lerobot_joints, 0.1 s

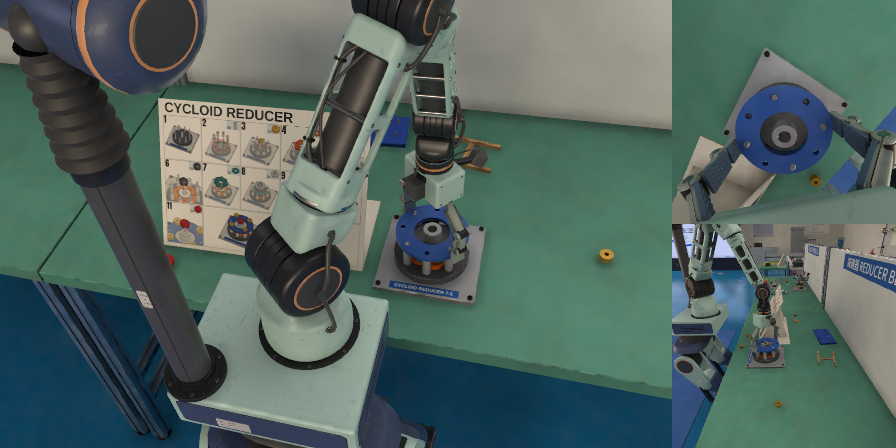R joints 42 27 22 132 -24 25 45, 353 -132 73, -1 -1 -100, -69 -72 1, 135. Torso joints 375. Base. Camera -479 -244 1024, 64 23 -74, 25 -96 -8
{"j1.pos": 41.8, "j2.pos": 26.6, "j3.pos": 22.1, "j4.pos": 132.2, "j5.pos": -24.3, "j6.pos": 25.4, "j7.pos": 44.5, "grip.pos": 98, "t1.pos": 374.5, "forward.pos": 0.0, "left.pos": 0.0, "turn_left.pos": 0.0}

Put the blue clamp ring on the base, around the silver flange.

{"j1.pos": 41.6, "j2.pos": 26.7, "j3.pos": 22.1, "j4.pos": 132.1, "j5.pos": -24.4, "j6.pos": 25.4, "j7.pos": 44.7, "grip.pos": 91, "t1.pos": 374.6, "forward.pos": 0.0, "left.pos": 0.1, "turn_left.pos": 0.0}
